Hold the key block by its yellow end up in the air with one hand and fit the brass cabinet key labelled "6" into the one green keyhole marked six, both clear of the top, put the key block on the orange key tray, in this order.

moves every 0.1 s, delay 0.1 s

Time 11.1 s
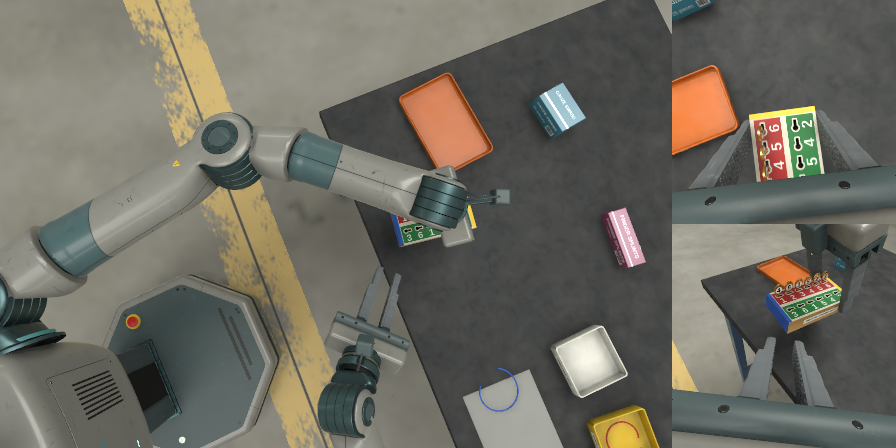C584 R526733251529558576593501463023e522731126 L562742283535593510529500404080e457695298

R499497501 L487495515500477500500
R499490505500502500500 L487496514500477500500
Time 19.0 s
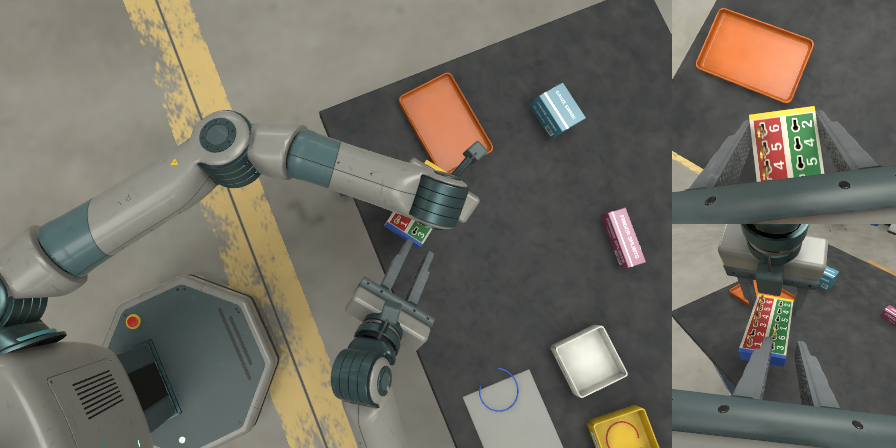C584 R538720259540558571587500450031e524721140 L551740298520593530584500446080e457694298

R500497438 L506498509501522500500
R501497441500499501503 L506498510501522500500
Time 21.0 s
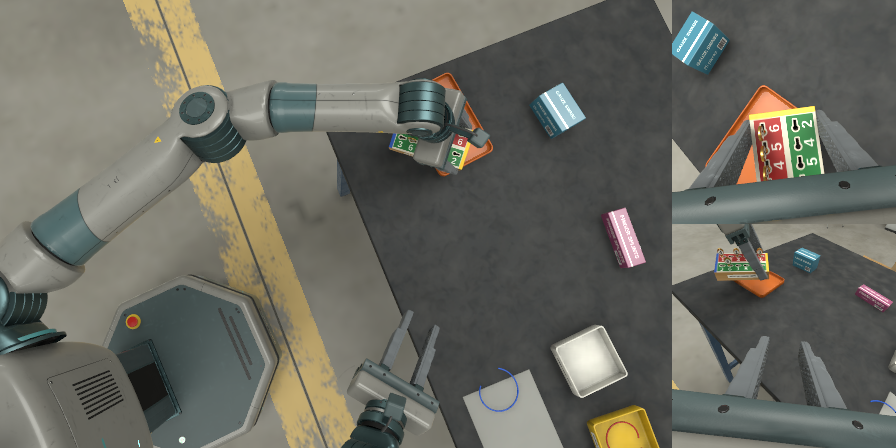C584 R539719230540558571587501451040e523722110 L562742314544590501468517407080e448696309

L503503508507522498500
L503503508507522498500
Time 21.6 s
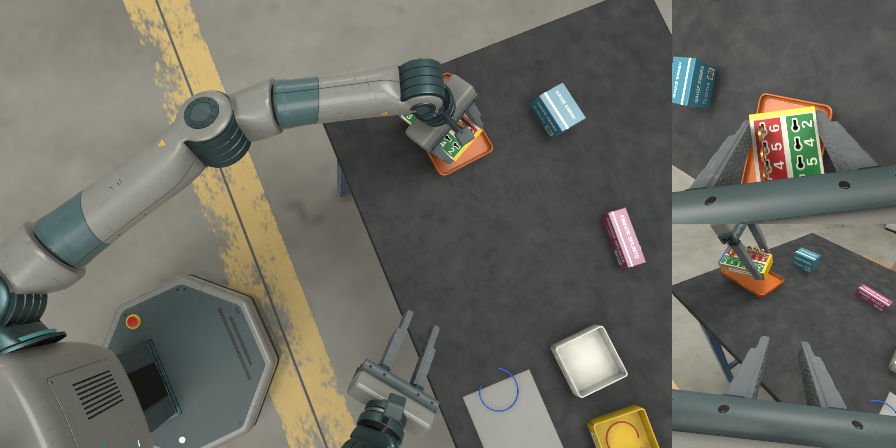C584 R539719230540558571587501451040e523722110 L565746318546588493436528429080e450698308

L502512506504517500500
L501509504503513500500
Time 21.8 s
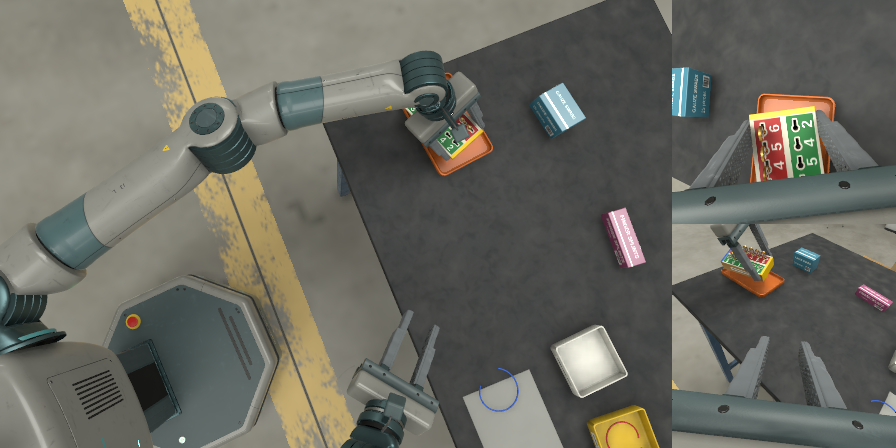C584 R539719230540559571587501451040e523722110 L566749320545589488426530439080e454698303

L499504502
L497500501502503500500
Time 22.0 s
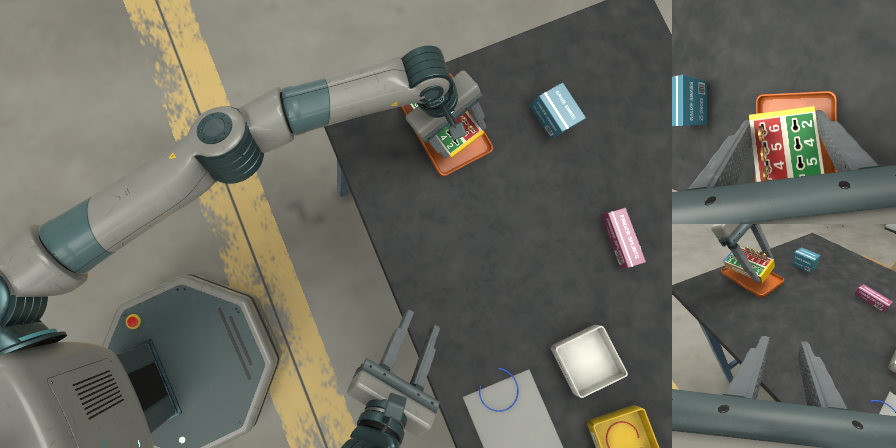C584 R539719230540559571587501451040e523722110 L566750321544589487423530444080e456697300

hold
hold
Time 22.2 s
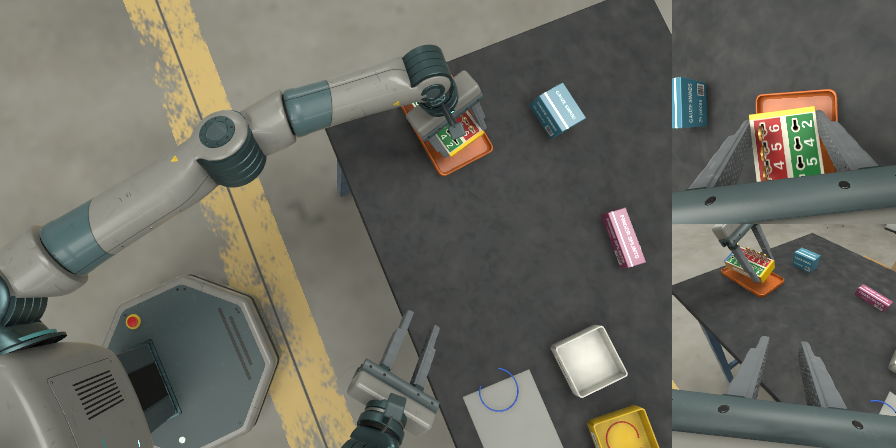C584 R539719230540558571587501451040e523722110 L566751321544589487422531445080e456697299

L497498499
hold
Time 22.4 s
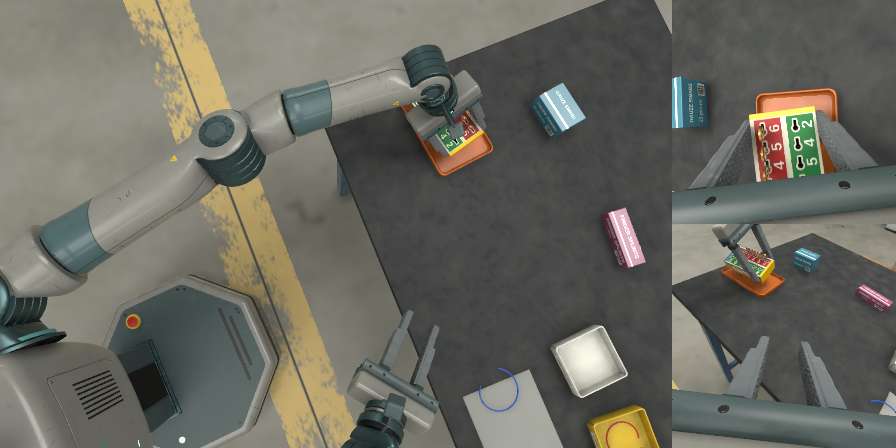C584 R539719230540558571587501451040e523722110 L566751321544589487422531445080e456697300

hold
hold
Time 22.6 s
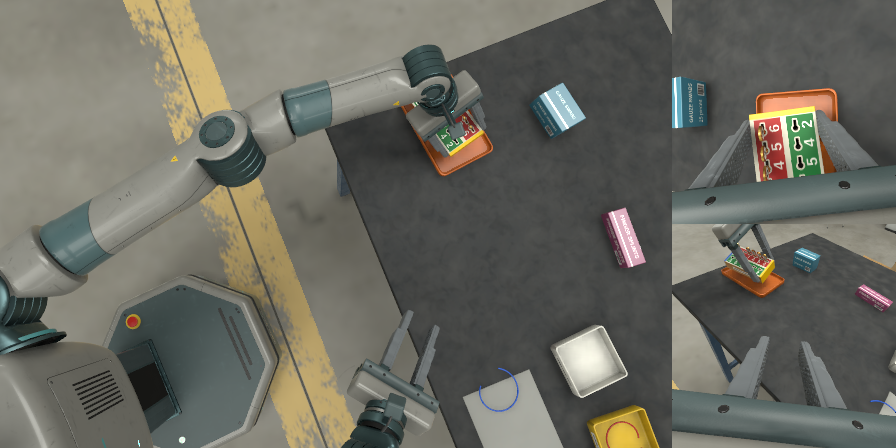C584 R539719230540558571587501451040e523722110 L566751321544589487422531445080e456697299

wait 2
L497498498
L497498497
hold
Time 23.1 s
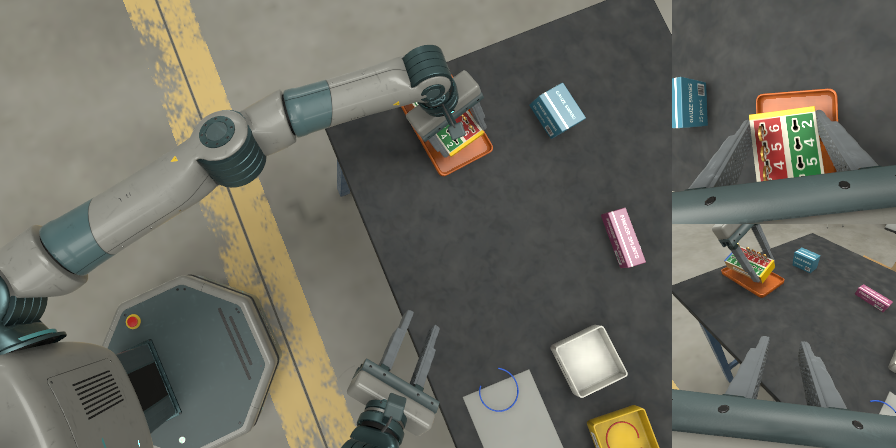C584 R539719230540558571587501451040e523722110 L566751321544589487422531445080e456697299

hold
hold
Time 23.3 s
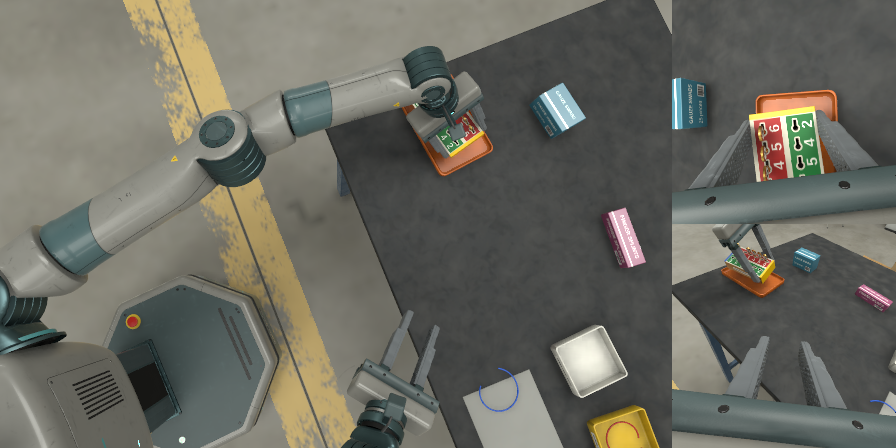C584 R539719230540558571587501451040e523722110 L566751321544589487422531445080e456697299

L496504500
L496510501501501500500
L496515501
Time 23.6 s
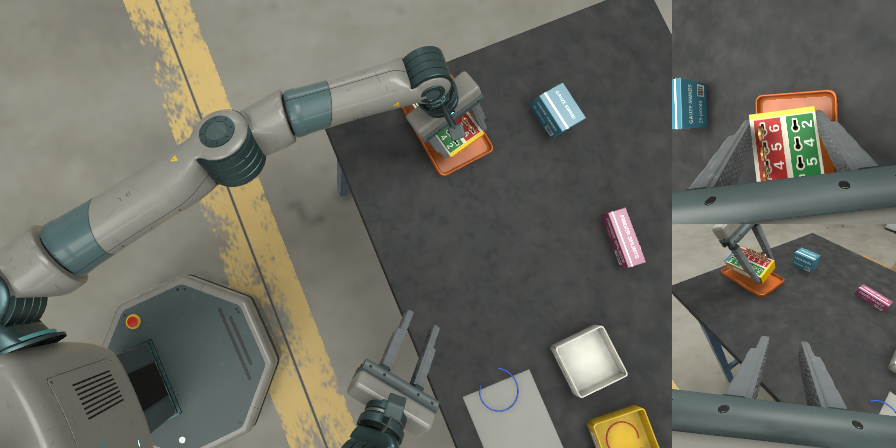C584 R539719230540558571587501451040e523722110 L566751321544589487422531445080e456697300

L497514501
L497511499
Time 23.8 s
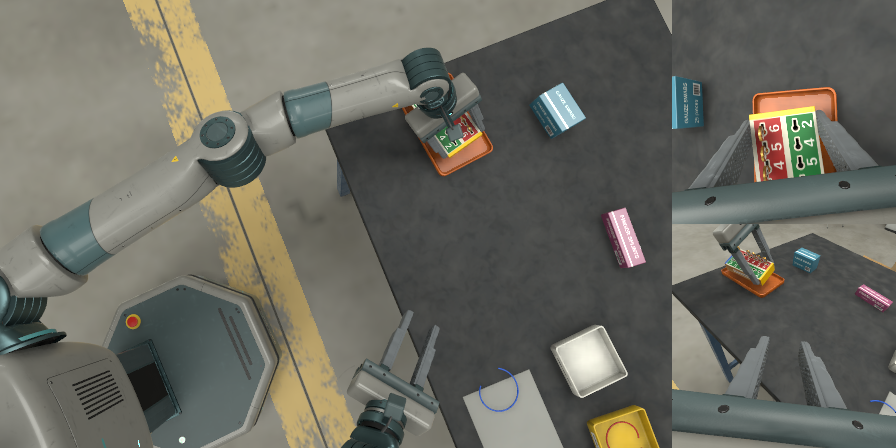C584 R539719230540558571587501451040e523722110 L566754321544589487422531446080e456699299

L497507499
hold
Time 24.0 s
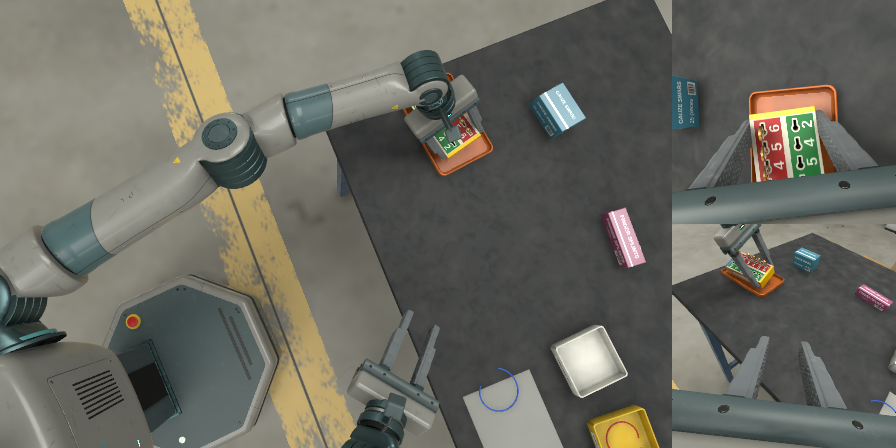C584 R539719230540558571587501451040e523722110 L566757321544589487422531446080e456700299

hold
hold
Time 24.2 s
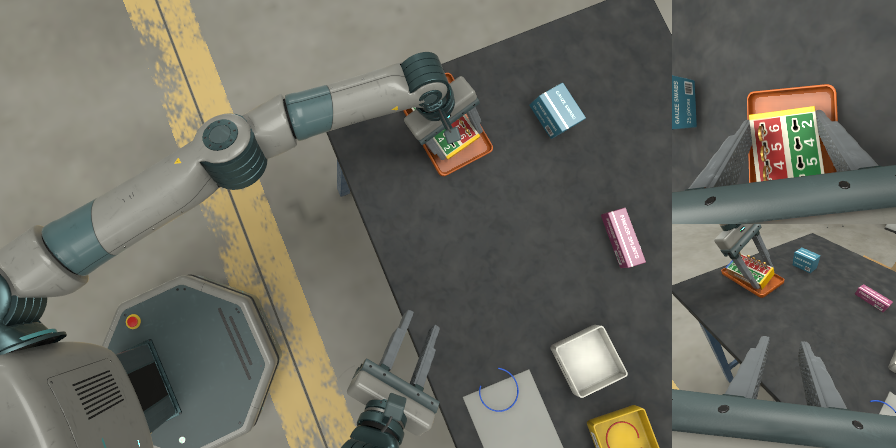C584 R539719230540558571587501451040e523722110 L566757321544589487422531446080e456700299

L497500499500500500510
hold
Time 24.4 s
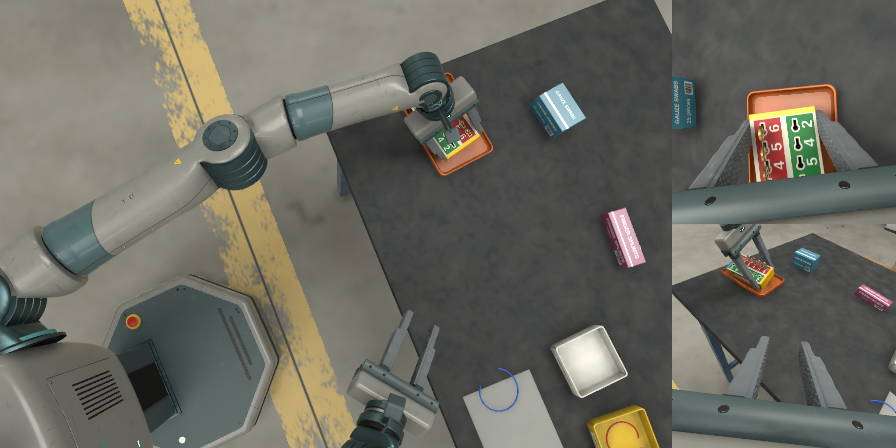C584 R539719230540558571587501451040e523722110 L566757321544589487422531446080e456700299

hold
L497499498
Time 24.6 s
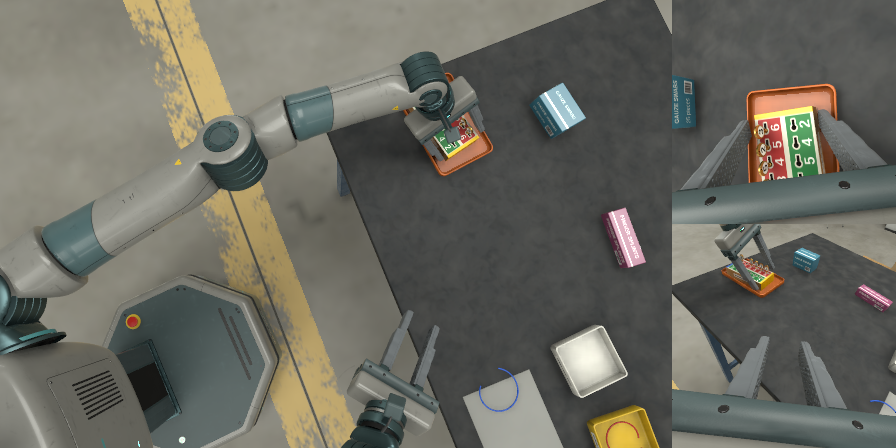C584 R539719230540558571587501451040e523722110 L566757321544589487422531445090e457700298

hold
L497498498
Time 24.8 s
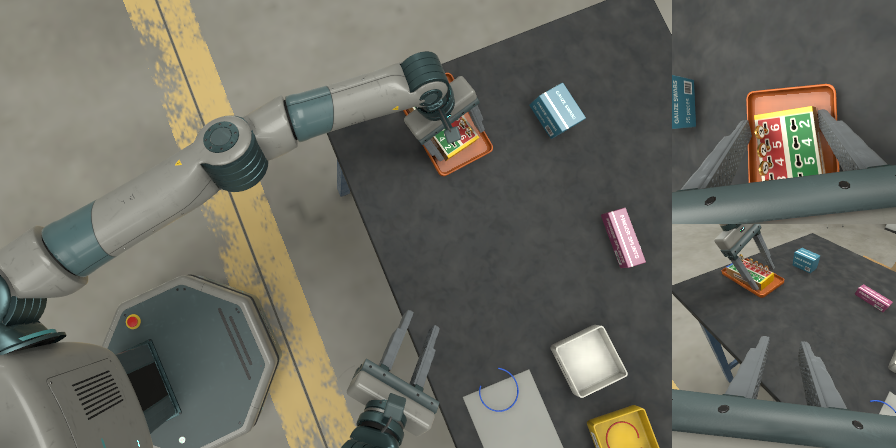C584 R539719230540558571587501451040e523722110 L566757321544589487422531446090e457700298

hold
hold
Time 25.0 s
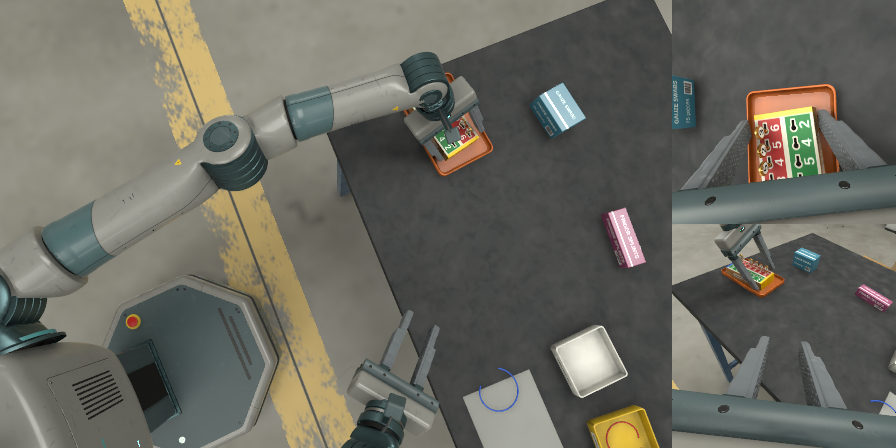C584 R539719230540558571587501451040e523722110 L566757321544589487422531446090e457700299

L497497499500500500504
hold
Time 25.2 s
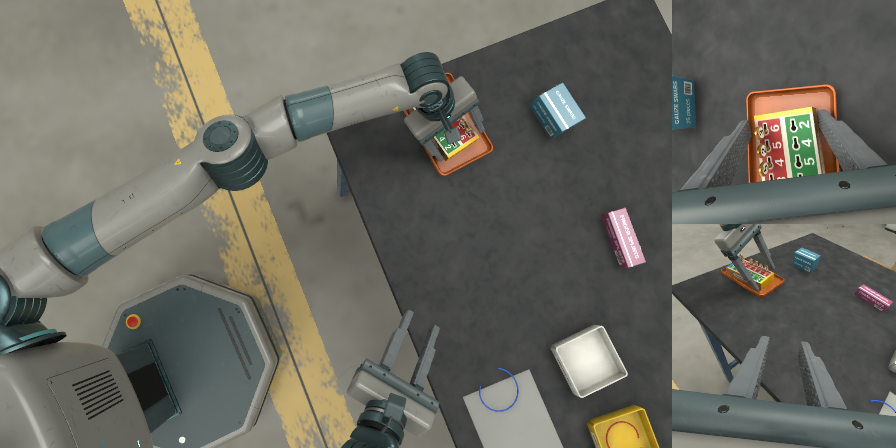C584 R539719230540558571587501451040e523722110 L566757321544589487422531446094e457700298

hold
hold
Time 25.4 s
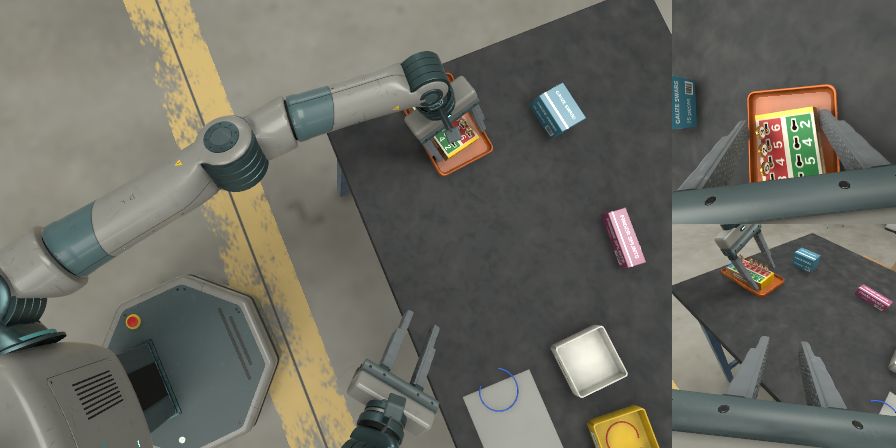C584 R539719230540558571587501451040e523722110 L566757321544589487422531446094e457699298

hold
L496490498
L495480498
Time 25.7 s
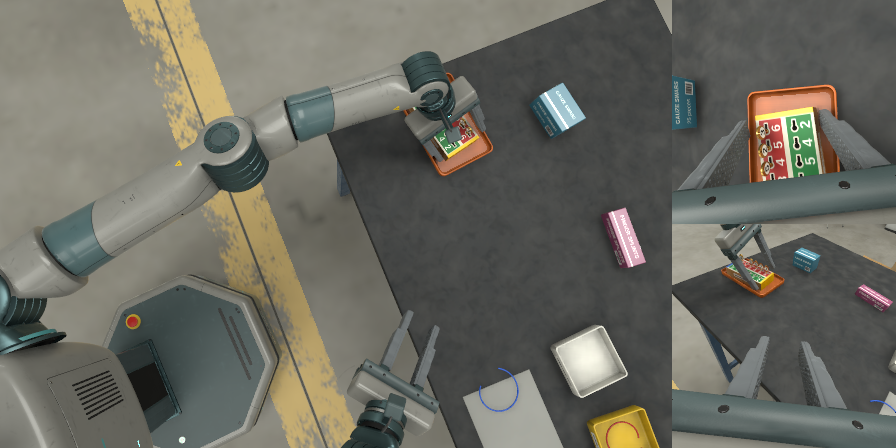C584 R539719230540558571587501451040e523722110 L566757321544589487422531446094e457699298

L493467497
L489461497500500500504
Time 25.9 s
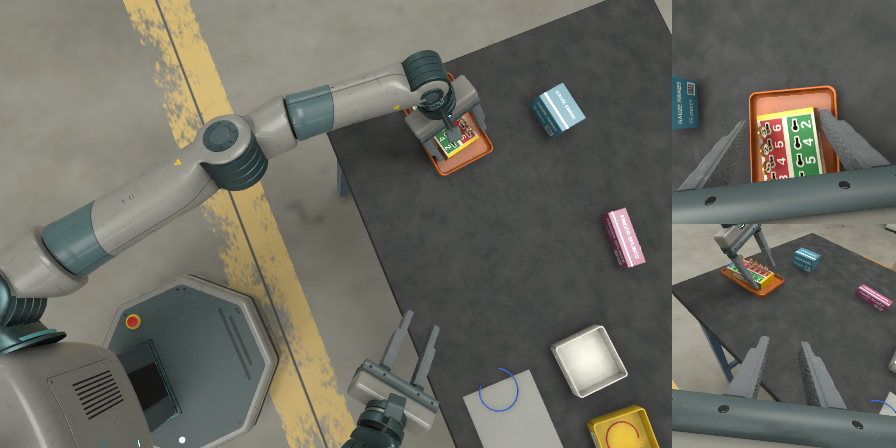C584 R539719230540558571587501451040e523722110 L566753321544589487422531446094e456697300

L480459497
L470461498500500500505
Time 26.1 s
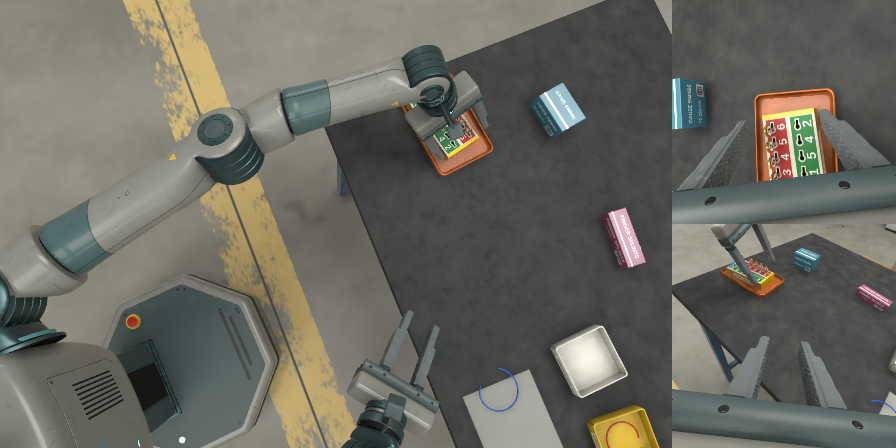C584 R539719230540558571587501451040e523722110 L564747321544589487422531446098e453695304

L458467500
L449471501499500500504
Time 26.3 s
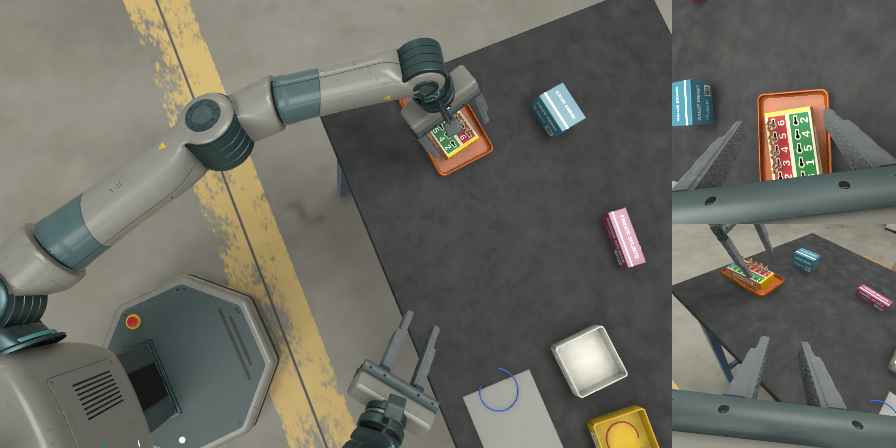C584 R539719230540558571587501451040e523722110 L560740320544589488422531446103e445695312

L444474501
L444475501499500500503
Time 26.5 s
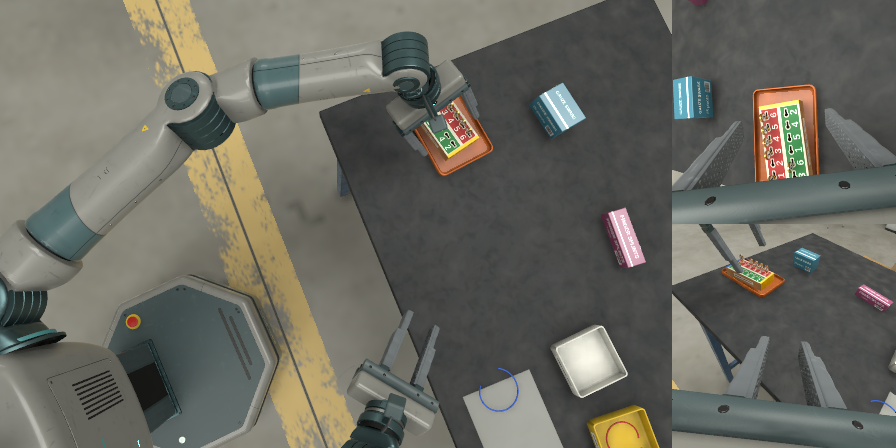C584 R539719230540558571587501451040e523722110 L551736320544589488422531445107e436695321

L451479500
L460483500
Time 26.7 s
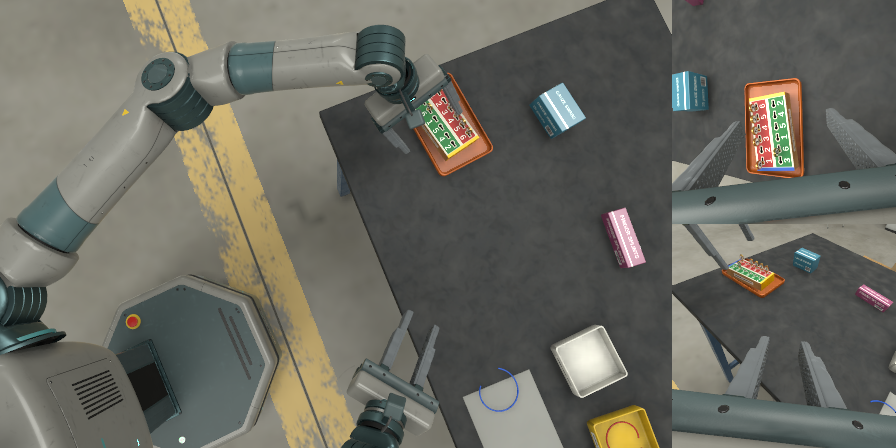C584 R539719230540558571587501451040e523722110 L542731321544589488423532445110e428695327

L474490500
hold
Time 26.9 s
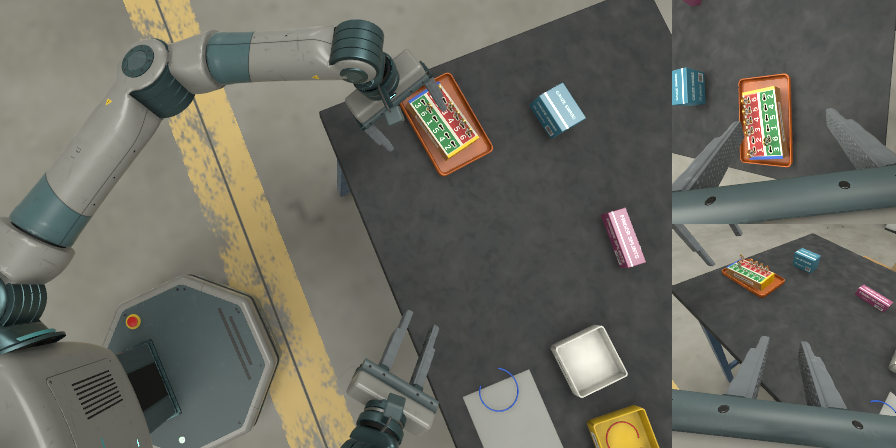C584 R539719230540558571587501451040e523722110 L535729321545589488423532445110e423695330

L495498499
hold
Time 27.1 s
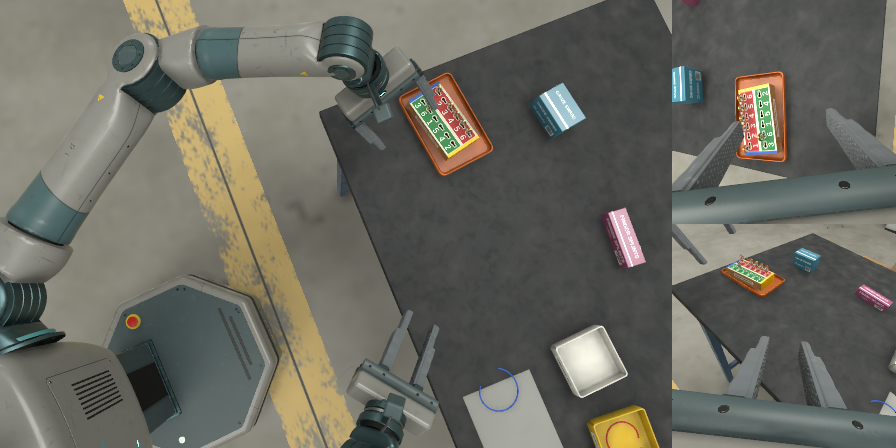C584 R539719230540558571587501451040e523722110 L534728321544589488422531445110e423695330

hold
hold
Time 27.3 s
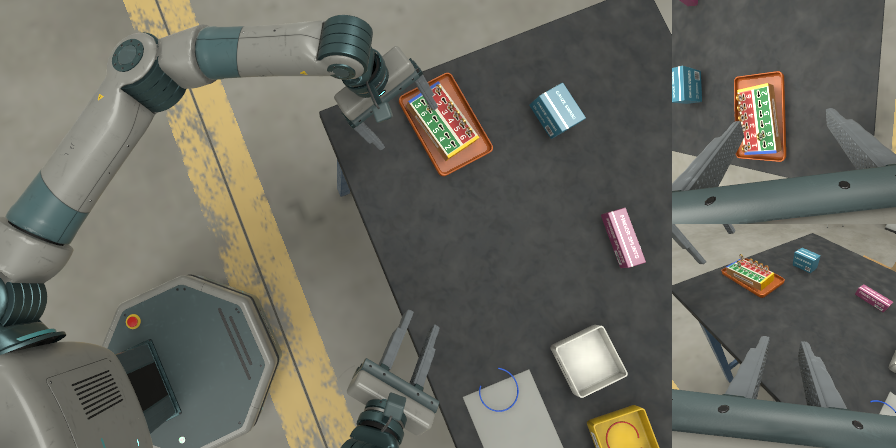C584 R539719230540558571587501451040e523722110 L533728321544589487422531445110e423695330

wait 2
L501499500
L502499500
hold
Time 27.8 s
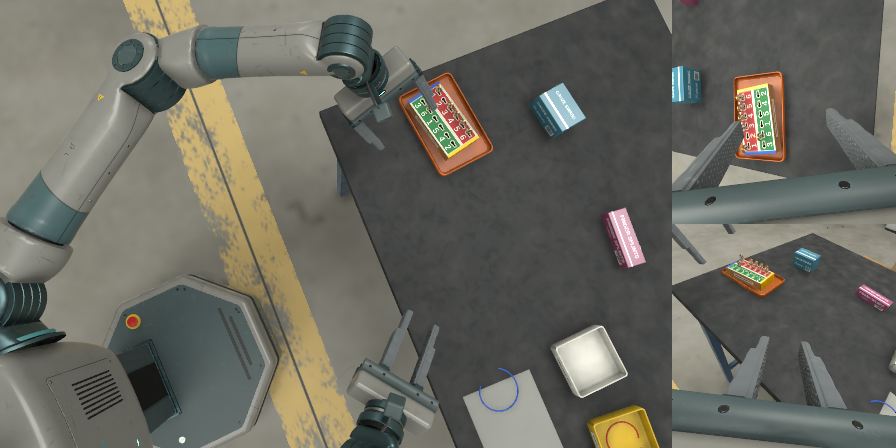C584 R539719230540558571587501451040e523722110 L534728321544589487422531445110e423695330

hold
hold
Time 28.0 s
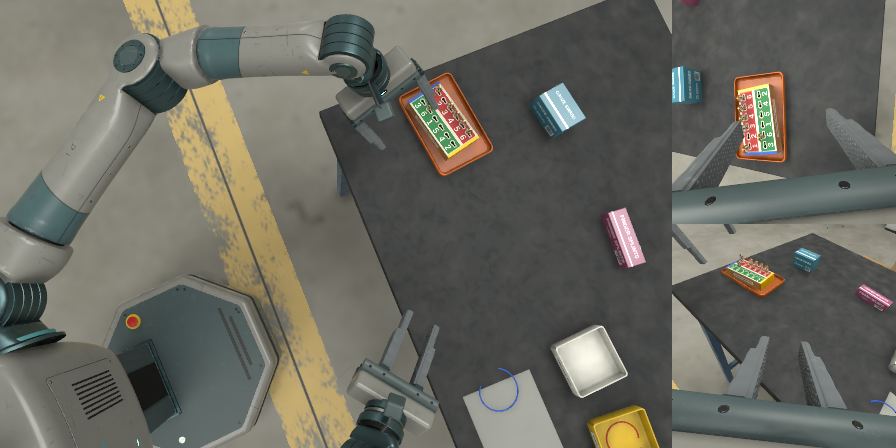C584 R539719230540558571587501451040e523722110 L534728321544589487422531445110e423694330

hold
hold
